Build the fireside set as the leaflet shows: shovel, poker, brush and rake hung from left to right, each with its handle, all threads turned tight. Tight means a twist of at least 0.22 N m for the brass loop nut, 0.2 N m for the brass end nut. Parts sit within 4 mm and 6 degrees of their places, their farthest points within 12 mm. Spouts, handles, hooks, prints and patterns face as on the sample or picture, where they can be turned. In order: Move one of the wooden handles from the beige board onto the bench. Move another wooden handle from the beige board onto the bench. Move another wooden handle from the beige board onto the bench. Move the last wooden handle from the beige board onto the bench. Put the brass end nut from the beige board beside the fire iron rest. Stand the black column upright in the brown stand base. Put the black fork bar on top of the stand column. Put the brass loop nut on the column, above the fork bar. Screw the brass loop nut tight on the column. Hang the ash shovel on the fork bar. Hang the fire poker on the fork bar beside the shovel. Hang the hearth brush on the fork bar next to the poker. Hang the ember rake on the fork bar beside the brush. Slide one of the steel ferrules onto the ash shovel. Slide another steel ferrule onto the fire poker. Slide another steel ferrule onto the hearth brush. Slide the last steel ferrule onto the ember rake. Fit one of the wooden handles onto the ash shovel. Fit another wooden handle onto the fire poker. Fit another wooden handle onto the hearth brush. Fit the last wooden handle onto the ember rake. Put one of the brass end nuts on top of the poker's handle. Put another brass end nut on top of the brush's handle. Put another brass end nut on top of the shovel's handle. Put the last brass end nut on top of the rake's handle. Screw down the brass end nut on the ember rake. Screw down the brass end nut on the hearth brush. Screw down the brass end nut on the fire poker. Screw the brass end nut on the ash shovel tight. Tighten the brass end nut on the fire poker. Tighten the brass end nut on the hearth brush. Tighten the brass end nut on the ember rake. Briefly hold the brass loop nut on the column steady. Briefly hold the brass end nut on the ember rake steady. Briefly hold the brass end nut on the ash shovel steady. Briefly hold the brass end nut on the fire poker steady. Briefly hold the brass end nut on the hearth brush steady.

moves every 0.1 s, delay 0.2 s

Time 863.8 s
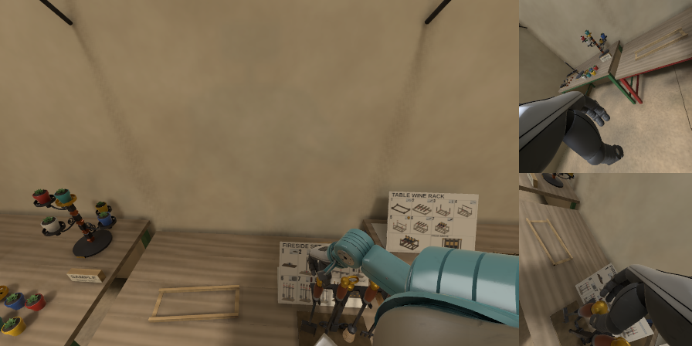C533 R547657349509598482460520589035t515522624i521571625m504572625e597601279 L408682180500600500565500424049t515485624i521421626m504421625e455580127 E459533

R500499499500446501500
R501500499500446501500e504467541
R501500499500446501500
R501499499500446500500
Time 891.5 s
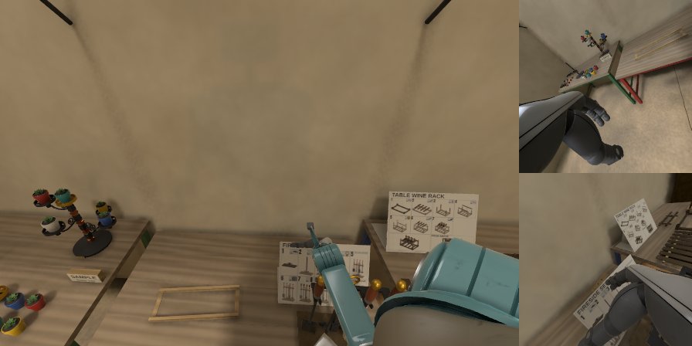C533 R543658382450560562586530541096t515488623i521606624m504606625e555621269 L408682180500600500565500424049t515485624i521421626m504421625e456580127 E459533

R496492478518492505500
R496491476518493504500
R495491476517493505500
R495491476517492505500
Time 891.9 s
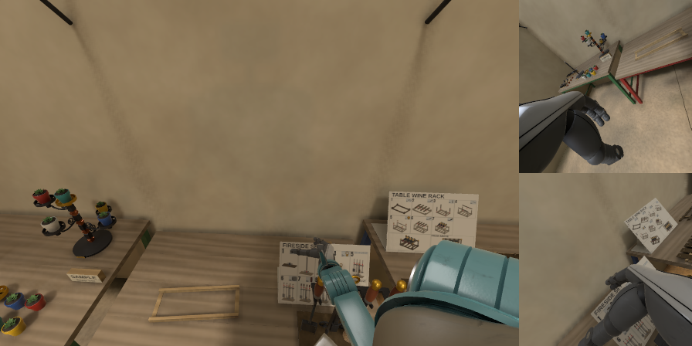C533 R541654375439540568579523557096t515488623i521606624m504606625e559619257 L408682180500600500565500424049t515485624i521421626m504421625e456580127 E459533

R495491477518492505500
R495491478518492505500
R495491479516493504500e508495493
R497493483513495503500e509496496
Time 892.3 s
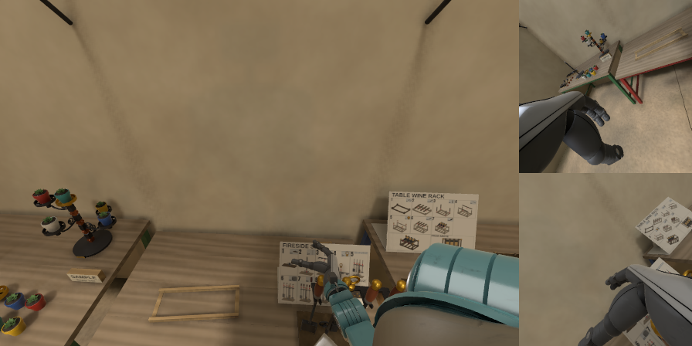C533 R539650365429518569571512570096t515488623i521606624m504606625e562616248 L408682180500600500565500424049t515485624i521421626m504421625e456580127 E459533

R498495488509496503500
R499497494505498502500
R500499498502499501500
hold
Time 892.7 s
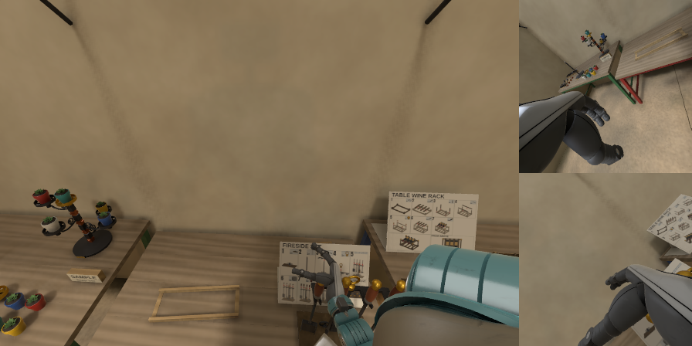C533 R537646357424502565565501576096t515488623i521606624m504606625e565614246 L408682180500600500565500424049t515485624i521421626m504421625e456580127 E459533

hold
hold
Re509498503
Re517496505
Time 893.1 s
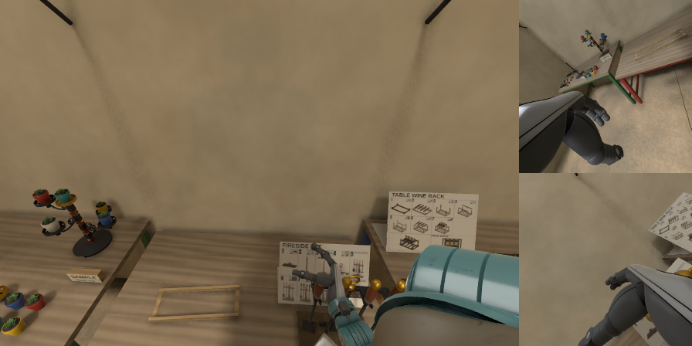C533 R537646357423500564564500577096t515488623i521606624m504606625e565614246 L408682180500600500565500424049t515485624i521421626m504421625e456580127 E459533

R500500500e520495506
Re520495507
Re521495509
Re521494511
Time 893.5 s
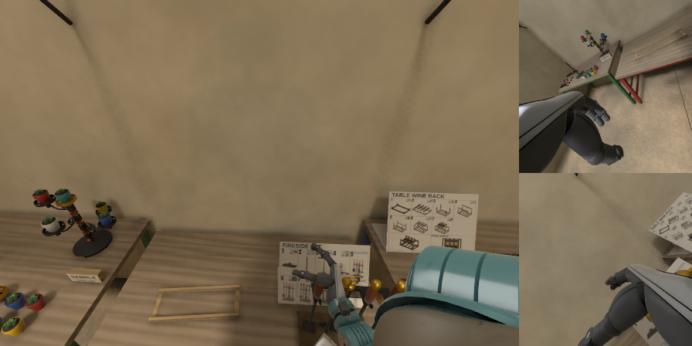C533 R537646357423500564564500577096t515488623i521606624m504606625e571613247 L408682180500600500565500424049t515485624i521421626m504421625e455580127 E459533

Re522493513
Re523492516
Re524491518
Re524491521
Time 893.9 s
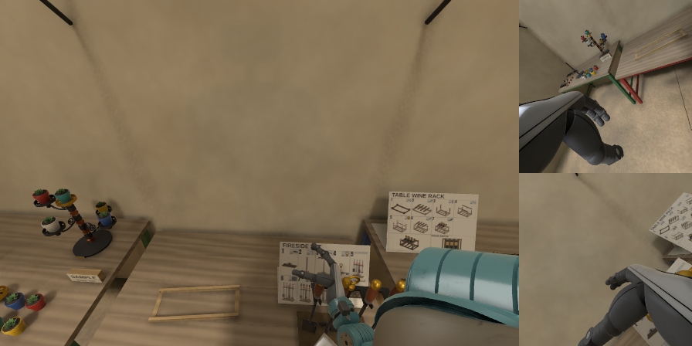C533 R537646357423500564564500577096t515488623i521606624m504606625e580610252 L408682180500600500565500424049t515485624i521421626m504421625e456580127 E459533

Re523490524
Re522489527
Re514491520
hold
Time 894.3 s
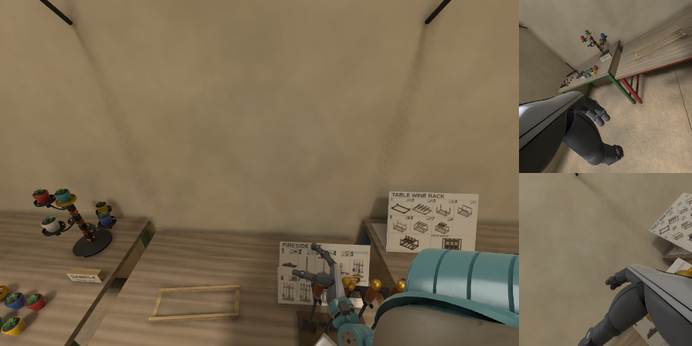C533 R537646357423500564564500577096t515488623i521606624m504606625e590606260 L408682180500600500565500424049t515485624i521421626m504421625e456580127 E459533

hold
hold
hold
Rt501501500i500501500
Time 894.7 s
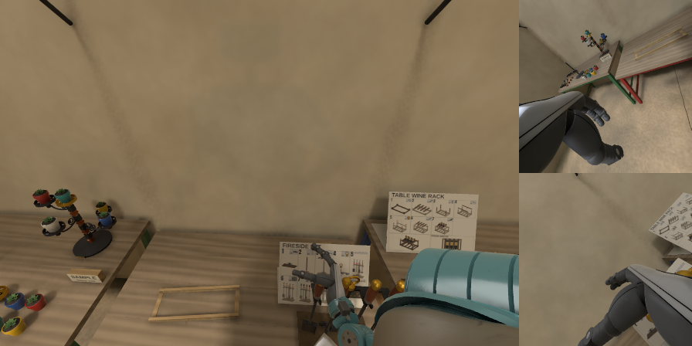C533 R537646357423500564564500577096t515488623i521606624m504606625e593604266 L408683180500600500565500424049t515485624i521421626m504421625e455580127 E459533

Rt522511502i501509496m500505499
Rt551543495i502520490m500518496
Rt558572476i505535476m500535487
Rt531589457i505531475m500533484
Rt493576457i503517484m500522485
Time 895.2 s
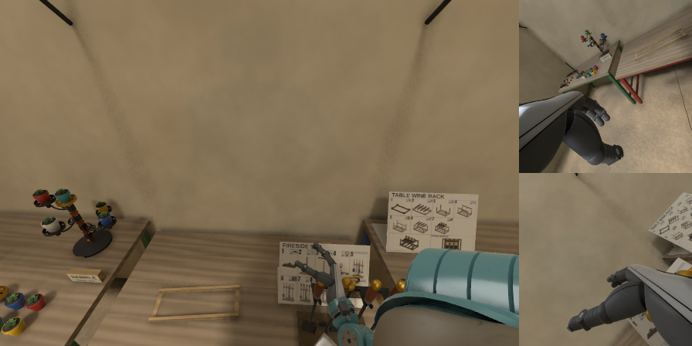C533 R537646357423500564564500577092t554512623i523619618m504619623e593604265 L408682180500600500565500424049t515485624i521421626m504421625e455580127 E459533

Rt478545473m500510491
Rt483518491i500499500m500508492
Rt491505498i499488509m500500501
Rt499500501i498466515m500477513
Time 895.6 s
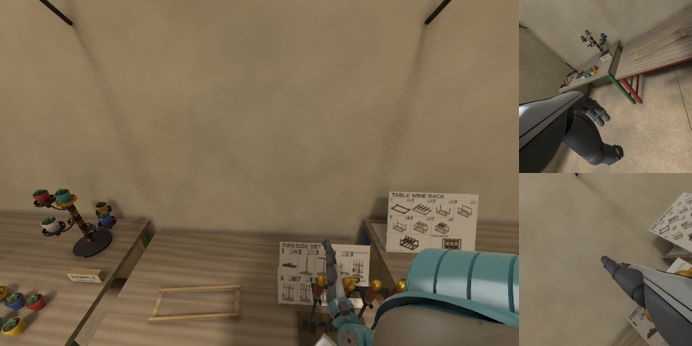C533 R537646357423500564564500577031t563599577i527642598m504649606e593604265 L408682180500600500565500424049t515485624i521421626m504421625e455580127 E459533

Rt503496502i497449508m500450515
Rt505495503i498456499m500445504
Rt505496502i499474492m500461493
hold
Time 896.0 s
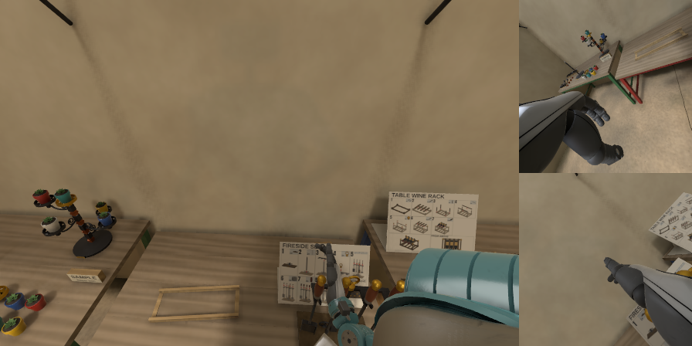C533 R537646357423500564564500577000t561599578i524597612m504613620e593604265 L408682180500600500565500424049t515485624i521421626m504421625e455580127 E459533

Rm500493496
Ri500499499
R500500500500499500500
R500500499500496500500
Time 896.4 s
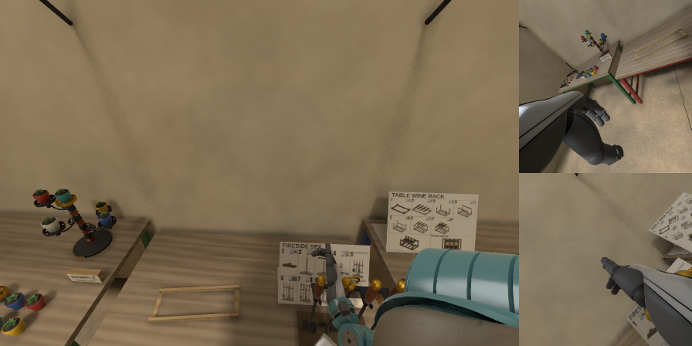C533 R537646357423500564564500577000t565596579i523581605m504585611e593604265 L408682180500600500565500424049t515485624i521421626m504421625e455580127 E459533

R500502497500492500500
R500506496500489500500
R500512496500488500500
R499520498500492500500
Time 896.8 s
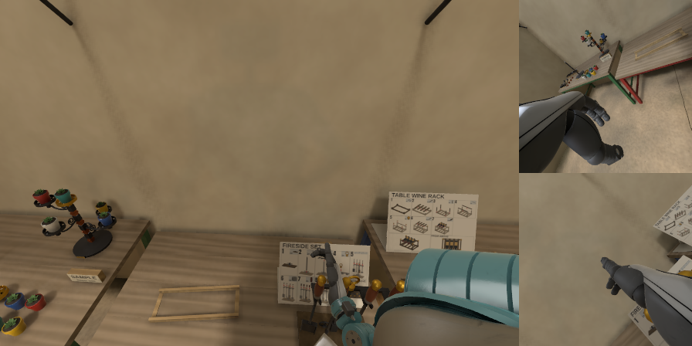C533 R537647355418500557557500582000t565596579i523581605m504584611e595603268 L408683180500600500565500424049t515485624i521421626m504421625e455580127 E459533

R499526500
R499527500
R499524501
R498519503
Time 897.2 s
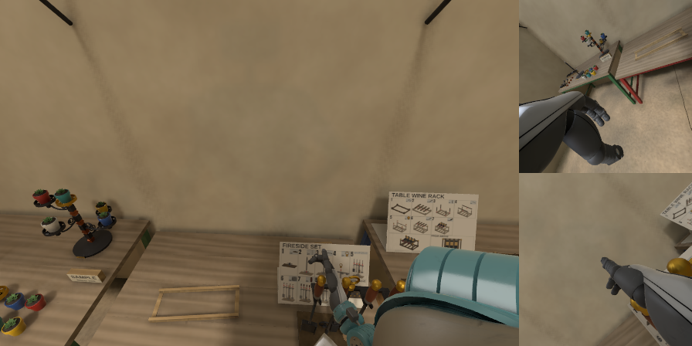C533 R536655354413500550550500587000t565596579i523581605m504584611e595603275 L408682180500600500565500424049t515485624i521421626m504421625e455580127 E459533

R498513505
R499506503
hold
hold
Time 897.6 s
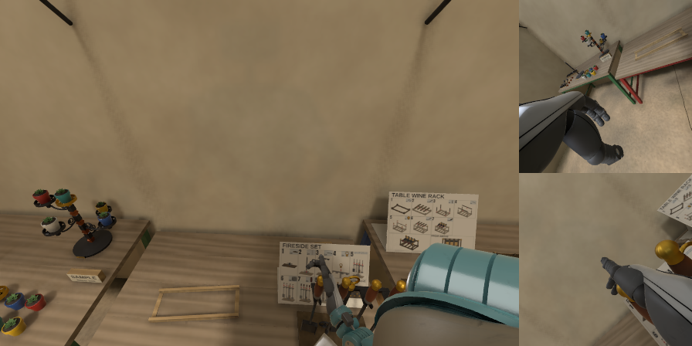C533 R536662356413500550550500587000t565596579i523581605m504584611e589608278 L408682180500600500565500424049t515485624i521421626m504421625e455580127 E459533

Rt499499501
hold
Ri500501501
Rt499502499i500511506m500505504
Rt497504497i501532509m500525509
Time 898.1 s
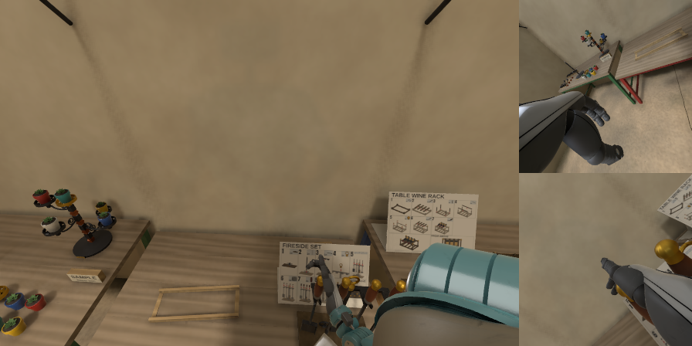C533 R536663356413500550550500587000t564595580i523581605m504584611e588608278 L408682180500600500565500424049t515485624i521421626m504421625e455580127 E459533

Rt495506496i503550498m500551502
Rt494506496i503542490m500556490
Rt496504498i502526486m500538485
Rt496502499i501513490m500518487
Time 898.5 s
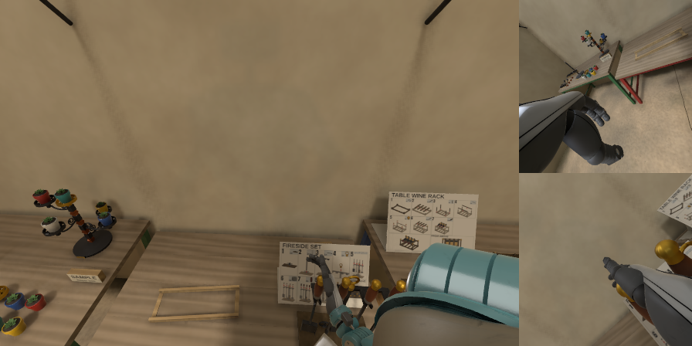C533 R536662356413500550550500587009t561600577i525624611m504624619e589608278 L408683180500600500565500424049t515485624i521421626m504421625e455580127 E459533

Rt498501500i500502498m500504496
Rt500497504i499470517m500486510
Rt501487513i496421510m500439522
Rt494476520i494408470m501399492
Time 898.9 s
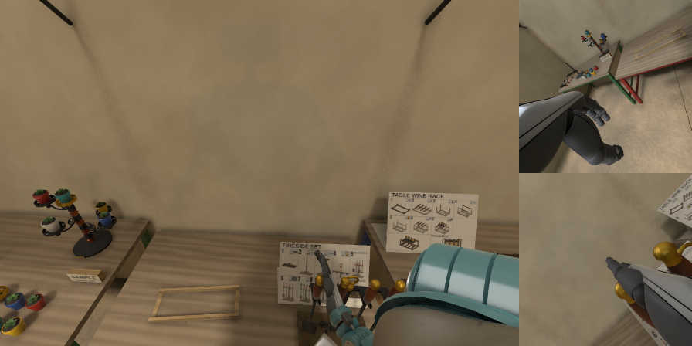C533 R536663356413500550550500587027t558602576i526639601m504650605e589608278 L408682180500600500565500424049t515485624i521421626m504421625e455580127 E459533

Rt480469520i495438447m501411449
Rt478477514i498480460
Rt485486506
Rt494496500i500500495
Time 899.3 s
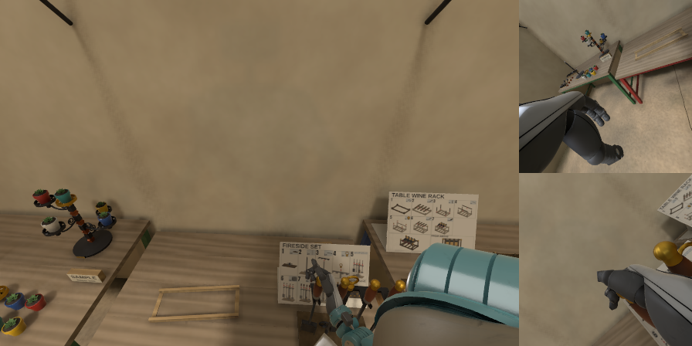C533 R536663356413500550550500587000t545576598i520541574m505541585e589608278 L408682180500600500565500424049t515485624i521421626m504421625e455580127 E459533

Rt499497501i500500494m500501494
R501501501500503500500t499497501i500501493m500500497
R502501505500512500500t499498500m500500497
R504500507500521500500t499499500i500502493m500501497
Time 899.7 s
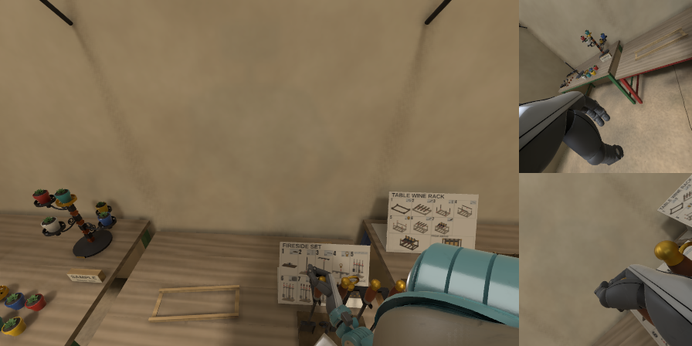C533 R536663356414500550550500586000t535567601i520539569m505539567e589608278 L408683180500600500565500424049t515485624i521421626m504421625e455580127 E459533

R505500508500525500500i500502492m500501496
R506501508500526500500i501503492m500502497
R507501508500526500500i501504492m500502497
R508500506500525500500m500503497e469513494
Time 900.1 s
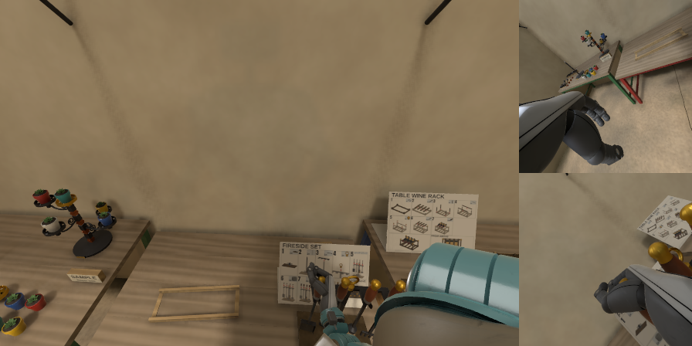C533 R538663360432500573573500568000t535565602i520538567m505538565e581613270 L408683180500600500565500424049t515485624i521421626m504421625e456580127 E459533

R509500506501525500500i501505492e474510504
R509501505501526500500i501506492m500504498e474510511
R509501504500526500500e473509514
R509501504500526500500i500507492e469507514
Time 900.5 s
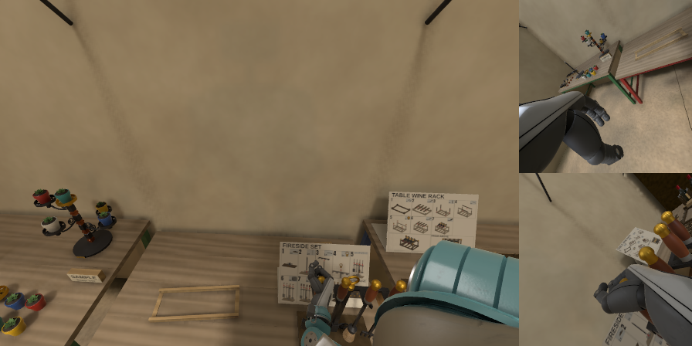C533 R543662364463500593593500537000t535565602i520538566m505539564e568618267 L408682180500600500565500424049t515485624i521421626m504421625e456580127 E459533

R509501503500526500500m500504498e463507514
R509501502500526500500e461505516
R510500501501527500500i501508493m500504498e461503520
R509500500501524499500i501508494e466501522
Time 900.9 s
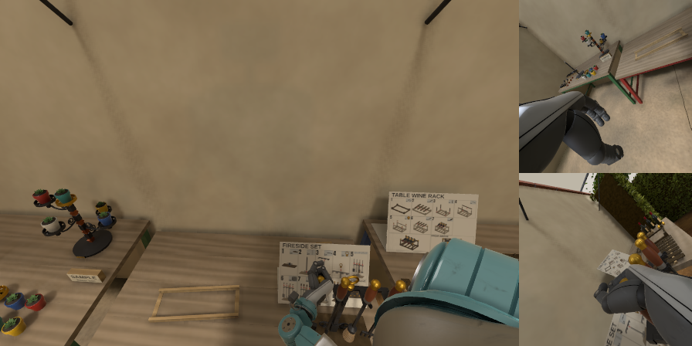C533 R548663365499501600600501501000t535564602i520538565m506539564e556621272 L408682180500600500565500424049t515485624i521421626m504421625e456580127 E459533

R505500500500515499500m500504498
hold
hold
Ri501508495
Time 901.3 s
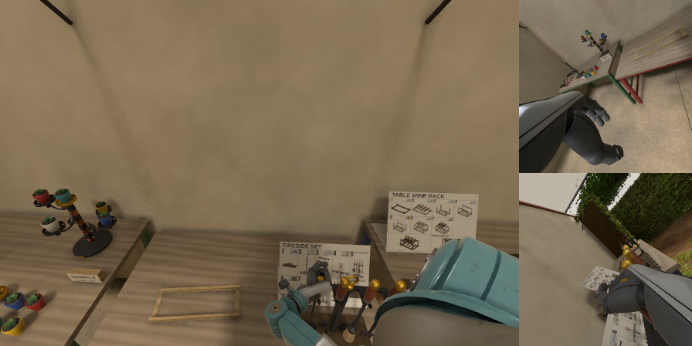C533 R552663365524501597597500476000t535564602i520538565m506540564e544622278 L408682180500600500565500424049t515485624i521421626m504421625e456580127 E459533

R499500500501499500500
R497500500501494500500m499504497
R496500500500490499500
R495500500500487499500
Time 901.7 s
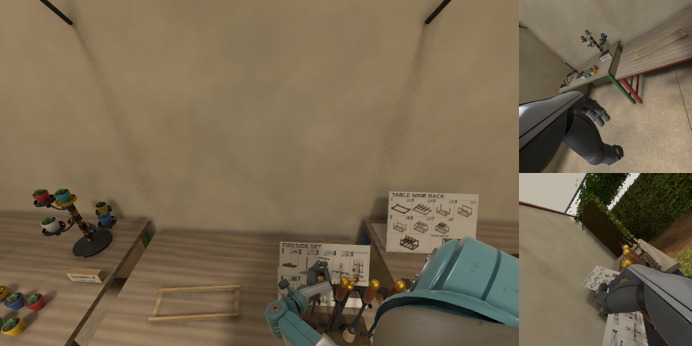C533 R551662365522500598598501478000t535564602i520538566m506541565e544622279 L408682180500600500565500424049t515485624i521421626m504421625e456580127 E459533

R496500499500488500500
R498500499500493500500i501507494m500503496
R499500500500497499500
Rm500502495
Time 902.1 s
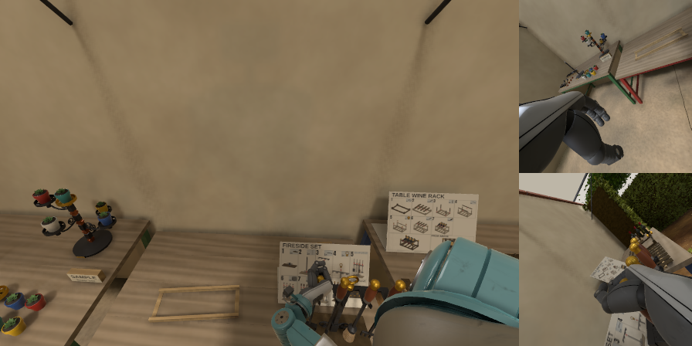C533 R549662365506500600600501494000t535565602i520539567m505541565e550622274 L408682180500600500565500424049t515485624i521421626m504421625e456580127 E459533

hold
Ri501507493
Rt500501500i500501499m500499499
Rt508506498i500502516m500495507
Rt519517492i503529547m500511543
Rt522527483i509580544m499561560
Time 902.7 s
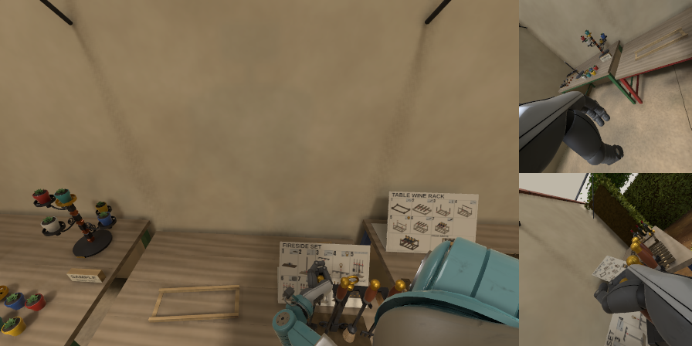C533 R549662365505500600600500495000t535565602i520539567m505541565e551622274 L408682180500600500565500424049t515485624i521421626m504421625e456580127 E459533

R500500500t513532474i507599511m499610529
Rt504524477i503573483m499599493
Rt493516484
Rt496505495i499502498m500511492
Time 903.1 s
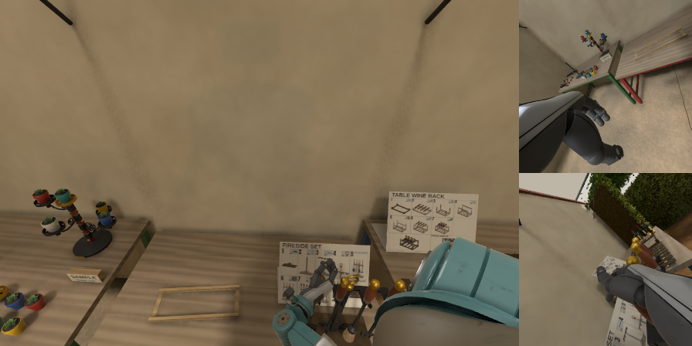C533 R549662365505500600600500495001t562589588i527612618m505597628e552622274 L408682180500600500565500424049t515485624i521421626m504421625e456580127 E459533

Rt499501498i498486509m500494505
Rt501498503i497465513m500473514
Rt503496504i497452504m500453509
Rt505494505i498460497m500450499
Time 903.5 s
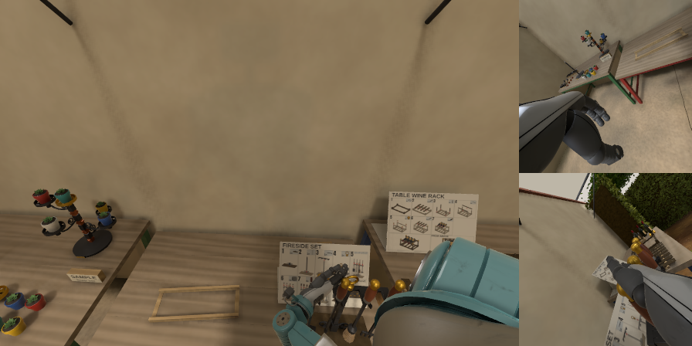C533 R549662365505501600600500495023t559603573i526635605m504646609e552622274 L408682180500600500565500424049t515485624i521421626m504421625e456580127 E459533

Rt502496504m500465491
Rt503496503i500491496
Rt503497502i500496497
hold
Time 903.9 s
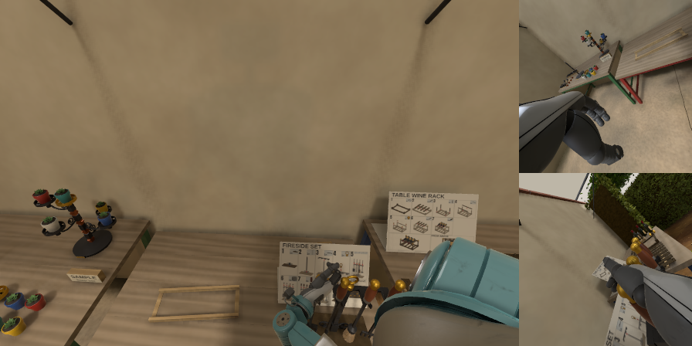C533 R549662365505500600600500495000t562598578i523584608m505590614e551622274 L408682180500600500565500424049t515485624i521421626m504421625e456580127 E459533

R498500500500496500500m500499500
R493500497500482500500e529496492
R488500494501469500500e550491490
R487500490500463500500t500501500e557486494
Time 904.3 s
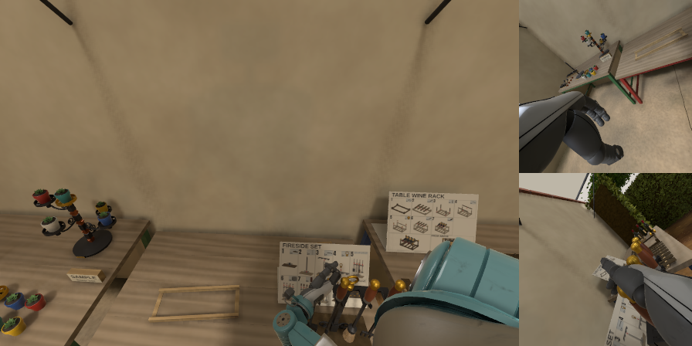C533 R548662365503500600600500497000t565595580i523580605m505585611e552622273 L408682180500600500565500424049t515485624i521421626m504421625e456580127 E459533

R488500489500462500500
R489500490500462500500
R491501492500462500500
R492500492500462500500t500499500
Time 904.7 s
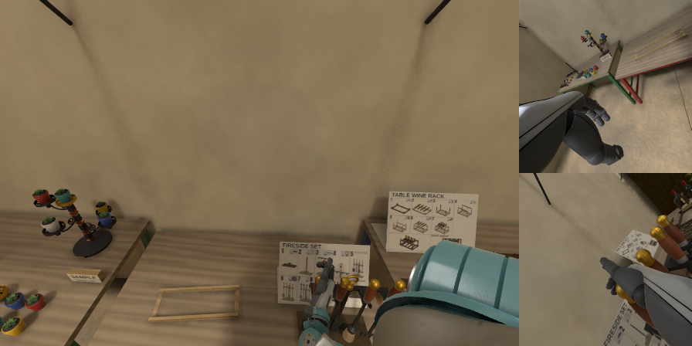C533 R541662362455500589589500545000t565595580i523580605m505584611e574616271 L408682180500600500565500424049t515485624i521421626m504421625e455580127 E459533

R494500492500467500500t501499500
R498501495499481500500t500500499
hold
Rt499500500
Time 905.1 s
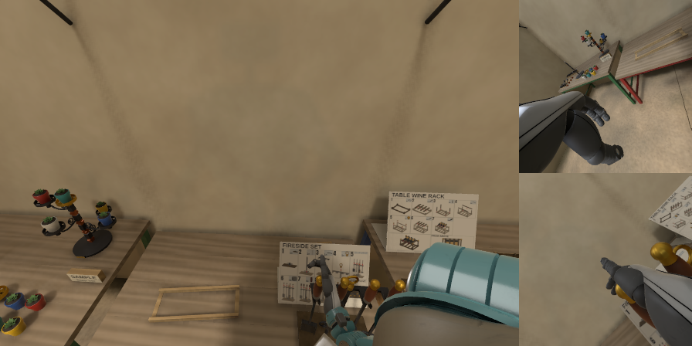C533 R536662356416500554554500584000t565595580i523580605m505584611e589607282 L408682180500600500565500424049t515485624i521421626m504421625e455580127 E459533

hold
Ri500501500
Rt499502499i501511506m500505503
Rt496505497i502534507m500525509
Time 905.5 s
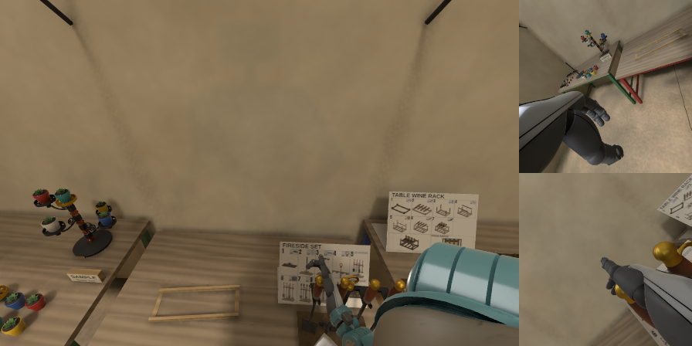C533 R536663356413500549549500587000t564596580i523580605m505584611e590606284 L408682180500600500565500424049t515485624i521421626m504421625e456580127 E459533

Rt495506496i503552496m500551503
Rt494506496i502542491m500556490
Rt496503497i502527485m500538485
Rt495503499m500518487
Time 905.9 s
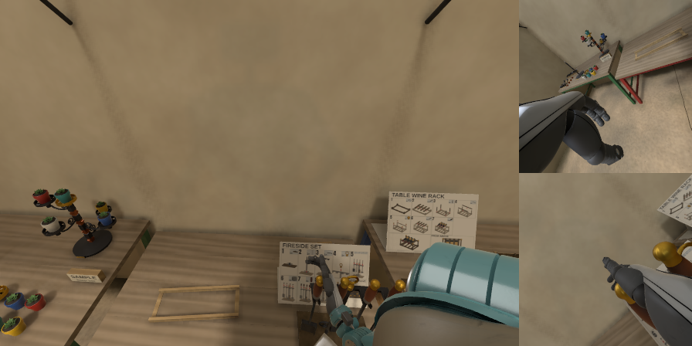C533 R536663356413500550550500587000t562599577i525615612m504612621e590606283 L408682180500600500565500424049t515485624i521421626m504421625e456580127 E459533

Rt499500501i500501499m500504496
Rt500498503i499475516m500486510
Rt502486514i496424513m500434521
Rt494475521i494407474m501397488
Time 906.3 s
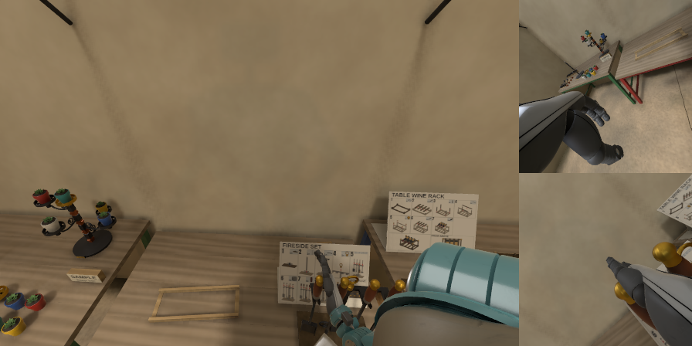C533 R536663356413500550550500587028t557603575i527641599m504651604e590606283 L408682180500600500565500424049t515485624i521421626m504421625e456580127 E459533

Rt480468521i495434449m501414451
Rt480476514i498477454m501458442
Rt485487507
Rt495494502i500501492
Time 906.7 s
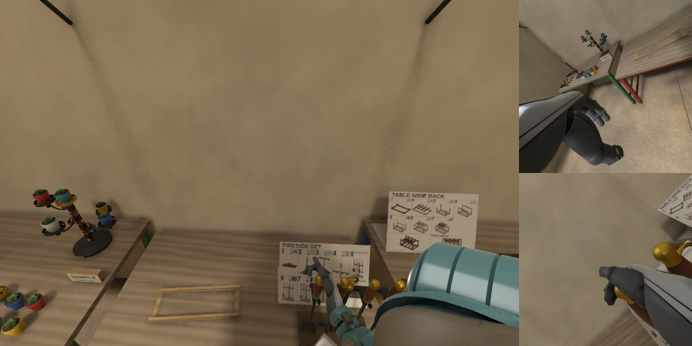C533 R536663356413500550550500587000t550581596i521544584m505547598e590606283 L408682180500600500565500424049t515485624i521421626m504421625e456580127 E459533

Rt498497500m500500497
Ri500503493m500500497
R501500501500503500500m500501496
R502500504501512500500i501504493
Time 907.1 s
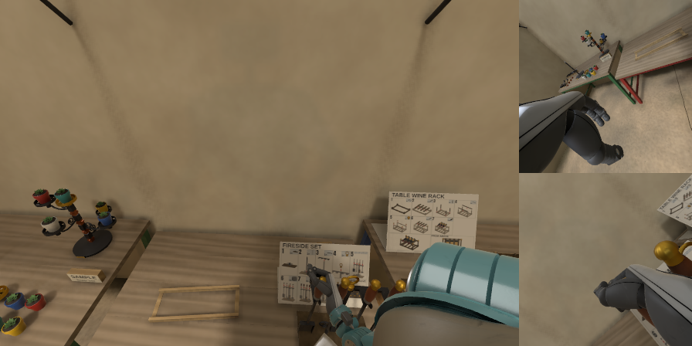C533 R536662356413500550550500587000t536567602i520539568m505539567e590606283 L408682180500600500565500424049t515485624i521421626m504421625e456580127 E459533

R504500507501521500500t499500500i501504493m500502496
R505500508500525500500i501505492
R506500508500525500500e476515482
R507500507500525500500i501506492m500503497e473515486
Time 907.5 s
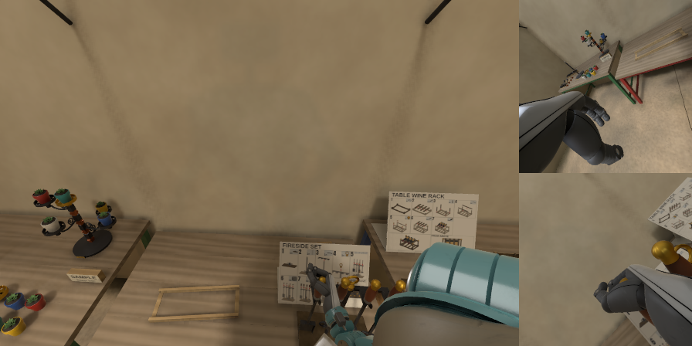C533 R537662358422500563563500578000t536565602i520539567m506539565e587609279 L408682180500600500565500424049t515485624i521421626m504421625e456580127 E459533

R508500507500526500500e469515488
R508500506500526500500i501507492m500504497e465514491
R508501505500526500500i502508493e464513497
R508501504500526500500i502508493e466511506
